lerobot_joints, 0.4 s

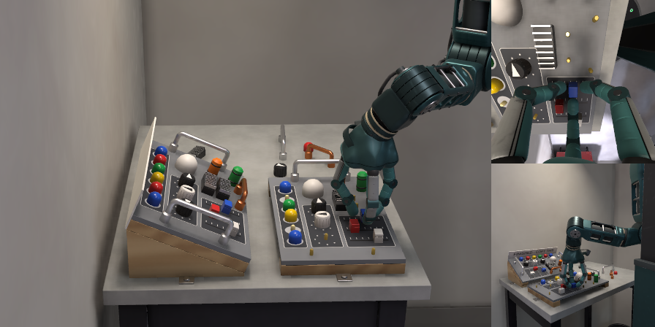R joints -78 -12 114 -40 -96 -103, 197 210 908, 0 -1 -100, -99 10 0, 25, tips 0 -21 152, 18 10 152, -18 10 152. Torso joints 826. Base. Camera -84 1463 1546, 34 -85 -40, -93 -38 1
{"j1.pos": -77.8, "j2.pos": -12.2, "j3.pos": 114.1, "j4.pos": -39.9, "j5.pos": -95.8, "j6.pos": -103.1, "grip.pos": 17, "thumb_x.pos": 0.0, "thumb_y.pos": -21.1, "thumb_z.pos": 151.9, "index_x.pos": 18.0, "index_y.pos": 10.4, "index_z.pos": 151.9, "middle_x.pos": -17.6, "middle_y.pos": 10.1, "middle_z.pos": 151.6, "t1.pos": 825.9, "forward.pos": 0.0, "left.pos": 0.0, "turn_left.pos": 0.0}

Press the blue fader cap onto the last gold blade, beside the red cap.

{"j1.pos": -77.9, "j2.pos": -12.0, "j3.pos": 116.4, "j4.pos": -40.1, "j5.pos": -97.7, "j6.pos": -104.7, "grip.pos": 18, "thumb_x.pos": 0.0, "thumb_y.pos": -21.5, "thumb_z.pos": 151.9, "index_x.pos": 19.0, "index_y.pos": 11.4, "index_z.pos": 152.9, "middle_x.pos": -18.8, "middle_y.pos": 11.1, "middle_z.pos": 152.4, "t1.pos": 825.9, "forward.pos": -0.2, "left.pos": 0.0, "turn_left.pos": 0.0}
